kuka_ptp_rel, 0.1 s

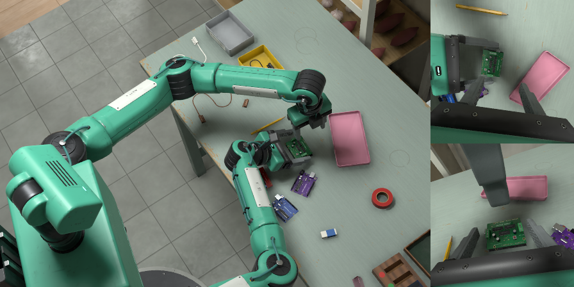R joints 68 -9 -96 73 8 -76 -85, 670 210 27, 86 9 -50, 7 -100 -5, 90. L joints 73 29 -65 76 -109 102 -44, 704 200 110, 0 1 -100, 100 7 0, 66. Torso joints 585. Camera 329 -616 1595, 7 51 -86, 93 -35 -14

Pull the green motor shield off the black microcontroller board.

R: PTP_REL {A1 -0.11, A2 0.00, A3 -0.08, A4 -0.18, A5 -0.11, A6 0.19, A7 0.08}
L: PTP_REL {A1 -0.87, A2 0.61, A3 -0.15, A4 1.37, A5 -0.16, A6 -0.45, A7 0.70}
L: GRIP(63.4)
